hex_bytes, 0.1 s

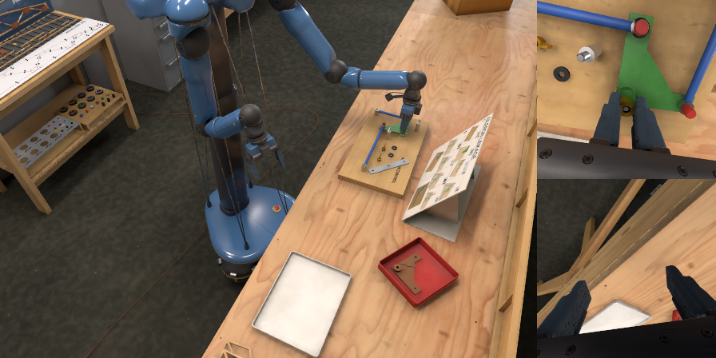R -36 1117 1052, 25 94 -25, 87 -10 49, 94. L 532 1201 1372, 0 100 0, 44 0 90, 19. Base. Camera 1286, -3 74 67, 100 3 0

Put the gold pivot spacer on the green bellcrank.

8008008008008008000007FB7FF820800800800FFF800800800
